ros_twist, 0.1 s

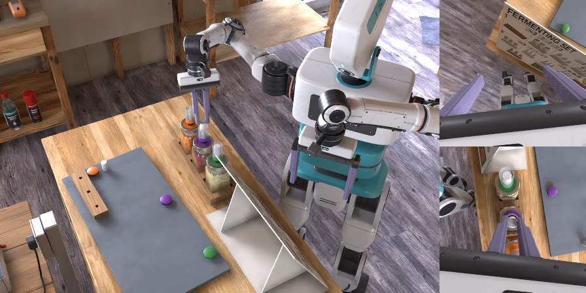R 188 -442 236, 21 16 -97, 61 -79 0, 20. L 440 18 375, 0 0 -100, 0 -100 0, 128. Base. Camera 1362 165 1374, -66 -30 -69, -41 91 -1

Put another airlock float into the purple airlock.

right_twist: {linear: {x: 0.002, y: -0.001, z: -0.034}, angular: {x: 0.00, y: 0.00, z: 0.00}}
right_gripper: {position: 0.000}
left_twist: {linear: {x: 0.000, y: 0.000, z: 0.000}, angular: {x: 0.00, y: 0.00, z: 0.00}}
left_gripper: {position: 0.128}
cmd_vel: {linear: {x: 0.000, y: 0.000}, angular: {z: 0.00}}
